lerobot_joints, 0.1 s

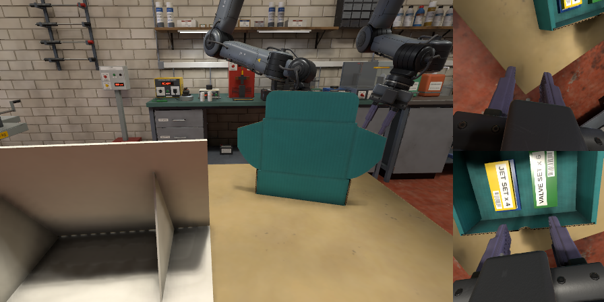R joints -7 27 -56 107 -5 -74 65, 238 -72 133, 17 3 -99, 0 -100 -3, 55. L joints -33 -9 13 117 -73 -72 28, 198 151 174, 4 -29 -96, -48 -85 23, 36. Torso joints 760. Base. Camera 970 -148 364, -91 -19 -36, -21 98 -1
{"right_j1.pos": -6.9, "right_j2.pos": 26.9, "right_j3.pos": -55.7, "right_j4.pos": 106.9, "right_j5.pos": -5.3, "right_j6.pos": -74.1, "right_j7.pos": 65.0, "right_grip.pos": 58, "left_j1.pos": -33.4, "left_j2.pos": -8.7, "left_j3.pos": 13.2, "left_j4.pos": 116.9, "left_j5.pos": -72.9, "left_j6.pos": -72.4, "left_j7.pos": 27.6, "left_grip.pos": 38, "t1.pos": 759.7, "forward.pos": 0.0, "left.pos": 0.0, "turn_left.pos": 0.0}

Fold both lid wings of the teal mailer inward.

{"right_j1.pos": -11.0, "right_j2.pos": 30.8, "right_j3.pos": -49.2, "right_j4.pos": 110.5, "right_j5.pos": -11.8, "right_j6.pos": -69.2, "right_j7.pos": 61.6, "right_grip.pos": 55, "left_j1.pos": -27.5, "left_j2.pos": -0.3, "left_j3.pos": 10.0, "left_j4.pos": 114.0, "left_j5.pos": -83.0, "left_j6.pos": -66.1, "left_j7.pos": 38.6, "left_grip.pos": 49, "t1.pos": 760.5, "forward.pos": 0.1, "left.pos": 0.0, "turn_left.pos": 0.0}
